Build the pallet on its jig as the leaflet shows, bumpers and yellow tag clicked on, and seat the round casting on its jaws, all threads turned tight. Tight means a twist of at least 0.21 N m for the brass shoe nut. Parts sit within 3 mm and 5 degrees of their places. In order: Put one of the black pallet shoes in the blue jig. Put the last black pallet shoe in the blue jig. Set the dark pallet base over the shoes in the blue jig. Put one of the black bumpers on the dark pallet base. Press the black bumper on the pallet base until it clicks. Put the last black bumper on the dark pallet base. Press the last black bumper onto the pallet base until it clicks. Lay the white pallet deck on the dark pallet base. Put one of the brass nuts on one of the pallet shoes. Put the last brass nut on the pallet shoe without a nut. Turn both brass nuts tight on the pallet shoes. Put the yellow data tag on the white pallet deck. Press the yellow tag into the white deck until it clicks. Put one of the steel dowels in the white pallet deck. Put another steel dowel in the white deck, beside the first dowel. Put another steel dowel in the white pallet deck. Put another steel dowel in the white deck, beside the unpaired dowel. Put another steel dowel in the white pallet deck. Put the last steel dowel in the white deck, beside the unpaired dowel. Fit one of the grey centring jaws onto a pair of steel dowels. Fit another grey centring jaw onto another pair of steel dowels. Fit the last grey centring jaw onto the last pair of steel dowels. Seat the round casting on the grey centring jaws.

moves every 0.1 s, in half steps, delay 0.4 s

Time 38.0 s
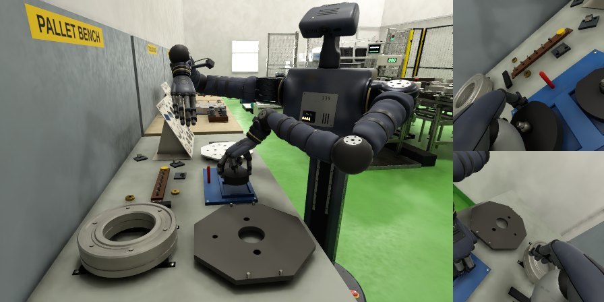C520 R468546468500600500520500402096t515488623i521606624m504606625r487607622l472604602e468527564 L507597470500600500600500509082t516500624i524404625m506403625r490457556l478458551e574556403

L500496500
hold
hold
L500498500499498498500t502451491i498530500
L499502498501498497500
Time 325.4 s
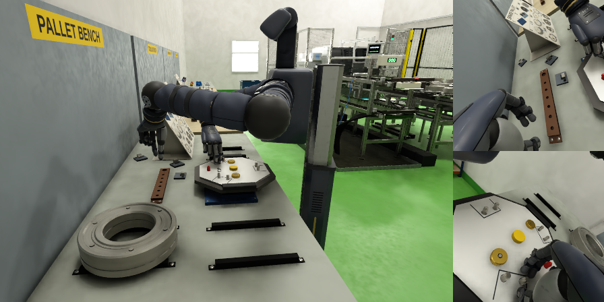C520 R488596504501600497526497404021t515529624i524565626m507566625r490540564l479539559e492556605 L445571451500600500542500409023t515472624i524434625m507434625r490460566l479461560e518528385

R501484502e496486502
R501466502e493476499
R500448500e491470500
R500434500e489464497
R500428500e488460495
R500432500e490462498
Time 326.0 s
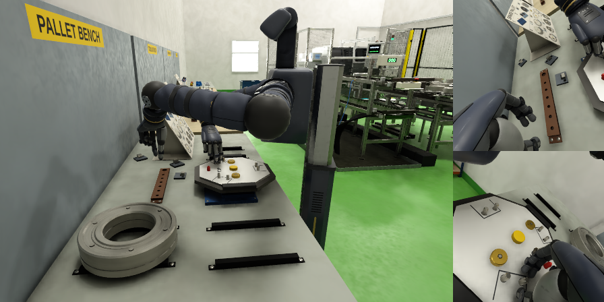C520 R488595504501600497526497404022t515528624i524565625m507565625r490540566l479539560e492555606 L445571451500600500542500409023t515472624i524434625m507434625r490460566l479461560e518528385

R500448500
R500468500
R500484500
hold
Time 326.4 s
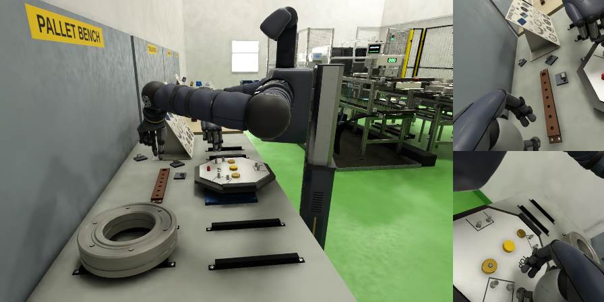C520 R488581504501600497526497404022t515528624i524565625m507565625r490540566l479539560e490547605 L445571451500600500542500409023t515472624i524434625m507434625r490460566l479461560e518528385

hold
hold
L501498502
L498494505
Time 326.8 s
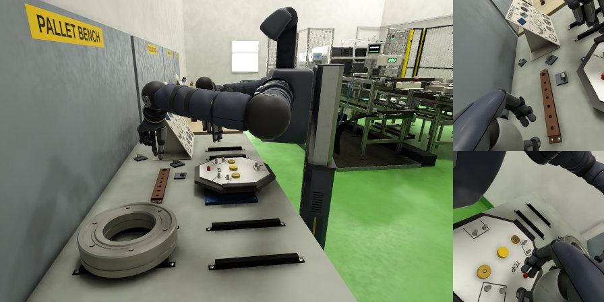C520 R488573504501600497526497404022t515528624i524565625m507565625r490540566l479539560e489543605 L445571451500600500542500409023t515472624i524434625m507434625r490460566l479461560e518528385

L494484514502500499500
L492472524
L490460532502500499500
L491450539504500498500
L491444539
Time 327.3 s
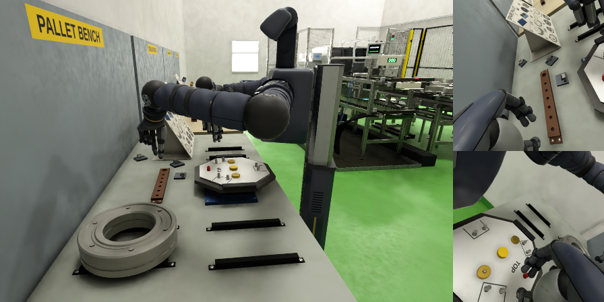C520 R488573504501600497526497404022t515528624i524565625m507565625r490540566l479539560e489543605 L444570452500600500542500409023t515472624i524434625m507434625r490460566l479461560e517528385

Re498500501 L493442538500500500500e458494515
Re499500498 L495442534498500501500e461484516
L498444530496500502500e466482518
L500456522496500502500e473484514
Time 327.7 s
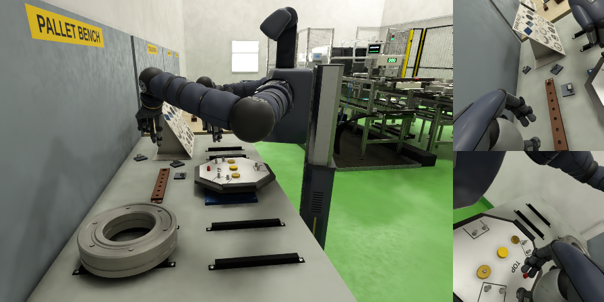C520 R488573504501600497526497404022t515528624i524565625m507565625r490540566l479539560e489543605 L442560460501600503543502410023t515472624i524434625m507434625r490460566l479461560e510530387

L501470515
L501484506498500501500
hold
hold
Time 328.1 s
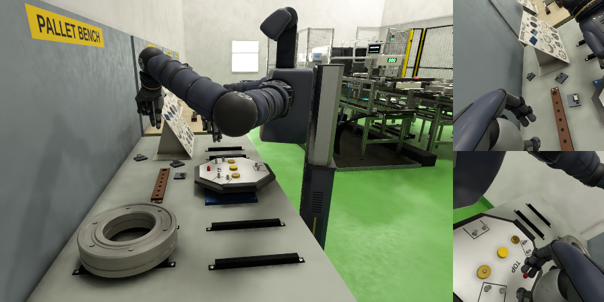C520 R488573504501600497526497404022t515528624i524565625m507565625r490540566l479539560e489543604 L441549466501600501543500410023t515472624i524434625m507434625r490460566l479461560e502528390

hold
hold
Lt500503501i499495502m499503499
Lt500515502i498483503m499515488
Lt500529501i495470501m499523468
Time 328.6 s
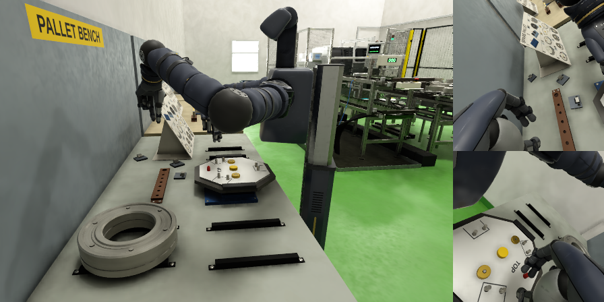C520 R488573504501600497526497404022t515528624i524565625m507565625r490540566l479539560e489543604 L441546468500600500543500410023t515472624i524434625m507434625r490460566l479461560e499526391

Lt501535498i496467497m500518456
Lt501527497i494477496m501507464
Li495489497
Lm500499493
Lm500500498
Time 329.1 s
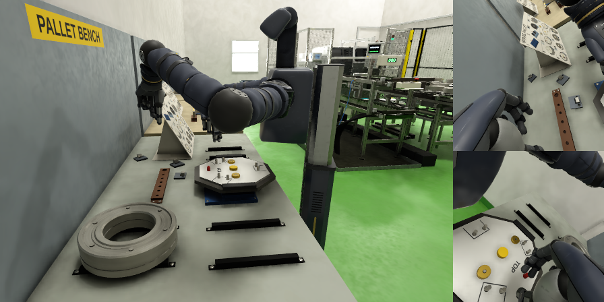C520 R488573504501600497526497404022t515528624i524565625m507565625r490540566l479539560e489543604 L441546468500600500543500410044t514491626i521411628m505454603r490460566l479461560e499526391

L501500502t500498501i500503501
R500500509500502500500 L502508508t500489501i500510501
R499500523500504500500 L505518513500502500500t500487501i500512501
R498500548500508500500 L509534527500506500500t500487501i500512500
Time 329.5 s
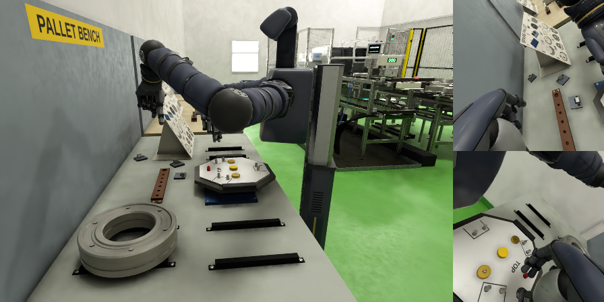C520 R488573504501600497526497404022t515528624i524565625m507565625r490540566l479539560e489543605 L441546468500600500543500410071t515512623i515395624m506456575r490460566l479461560e499526391

R496500570500514500500 L512550541500510500500i500511500
R495500589500520500500 L515566555500516500500i500512500
R495500602501524497500 L518576560501520502500t500498498i500512500
R495500607501528497500e576494593 L520582564501522502500t500493499i500511500
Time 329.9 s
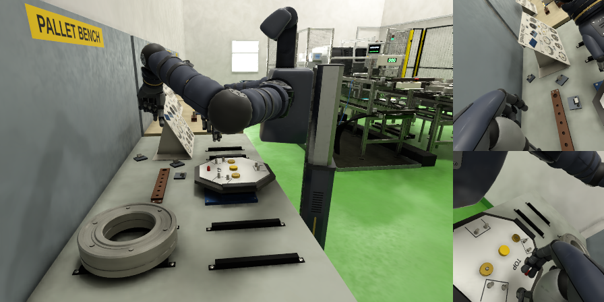C520 R487573508501600497524497403022t515528624i524565625m507565625r490540566l479539560e490543607 L442549470500600500542500409056t515503624i515407626m506457574r490460566l479461560e499527391

R495500607502532499500e585490589 L520584564500524500500t500490500i500505500
R495500607502534499500e589488580 L521584566500524500500t500489500i500504500
R495500607502536499500 L521584566501524502500t500489500e454516533
R493500607502536499500 L519580562501522502500t500499499i500505499m500500499l500500499
